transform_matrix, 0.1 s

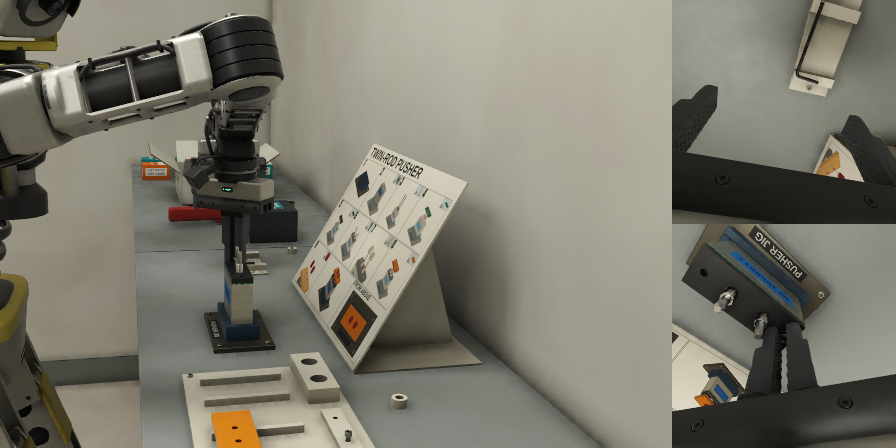R 356 -34 116, 0 0 -100, -81 59 0, 7. L 383 256 142, 0 0 -100, 100 0 0, 110. Base. Camera 193 -1206 436, 26 94 -22, 97 -26 3
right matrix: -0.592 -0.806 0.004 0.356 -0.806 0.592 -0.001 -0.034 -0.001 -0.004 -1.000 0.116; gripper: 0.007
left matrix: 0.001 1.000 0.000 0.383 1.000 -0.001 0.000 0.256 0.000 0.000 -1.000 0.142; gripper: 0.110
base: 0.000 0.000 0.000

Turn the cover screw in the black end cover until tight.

right matrix: -0.505 -0.863 0.004 0.356 -0.863 0.505 -0.001 -0.034 -0.001 -0.004 -1.000 0.116; gripper: 0.022
